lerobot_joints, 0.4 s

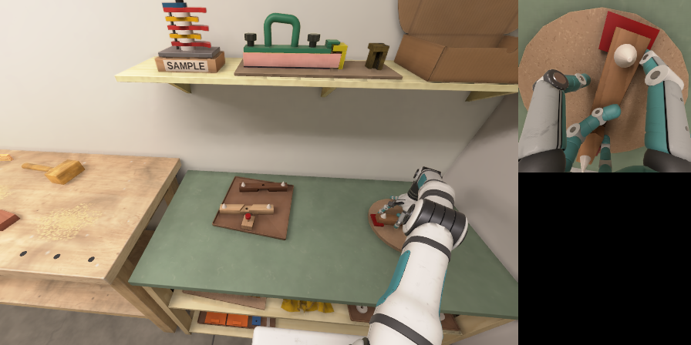R joints 34 71 42 -1 69 7, 660 -409 47, -5 0 -100, 77 -64 -4, 158, tips 0 -47 147, 80 -28 148, 74 101 122, -52 76 146, 14 4 123. Torso joints 781. Base. Camera 28 191 831, 76 6 -65, 8 -100 0
{"j1.pos": 33.9, "j2.pos": 70.9, "j3.pos": 42.0, "j4.pos": -1.5, "j5.pos": 69.3, "j6.pos": 6.6, "grip.pos": 100, "thumb_x.pos": 0.0, "thumb_y.pos": -47.1, "thumb_z.pos": 147.0, "index_x.pos": 79.6, "index_y.pos": -27.9, "index_z.pos": 148.0, "middle_x.pos": 74.0, "middle_y.pos": 101.2, "middle_z.pos": 122.3, "ring_x.pos": -52.3, "ring_y.pos": 76.0, "ring_z.pos": 146.1, "little_x.pos": 14.0, "little_y.pos": 4.3, "little_z.pos": 122.5, "t1.pos": 780.9, "forward.pos": 0.0, "left.pos": 0.0, "turn_left.pos": 0.0}

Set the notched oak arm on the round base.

{"j1.pos": 33.4, "j2.pos": 71.4, "j3.pos": 37.8, "j4.pos": -1.5, "j5.pos": 72.9, "j6.pos": 6.8, "grip.pos": 100, "thumb_x.pos": 0.0, "thumb_y.pos": -47.4, "thumb_z.pos": 147.2, "index_x.pos": 77.9, "index_y.pos": -30.3, "index_z.pos": 148.9, "middle_x.pos": 73.5, "middle_y.pos": 100.7, "middle_z.pos": 123.0, "ring_x.pos": -54.0, "ring_y.pos": 75.5, "ring_z.pos": 145.5, "little_x.pos": 13.0, "little_y.pos": 4.3, "little_z.pos": 122.5, "t1.pos": 781.0, "forward.pos": 0.0, "left.pos": 0.0, "turn_left.pos": 0.0}
